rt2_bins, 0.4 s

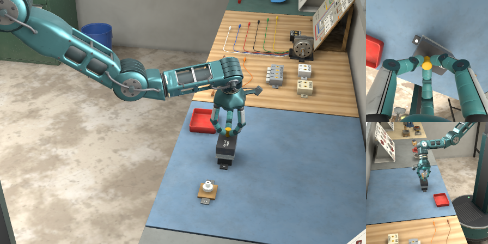R 631 93 97, 0 0 -100, -32 -95 0, 13, tips 0 -15 152, 13 8 152, -12 7 151. Camera 335 -1121 921, 11 83 -54, 99 -13 0

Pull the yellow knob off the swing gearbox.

0 128 128 135 128 128 128 255 128 129 127 127 127 127 129 127 127
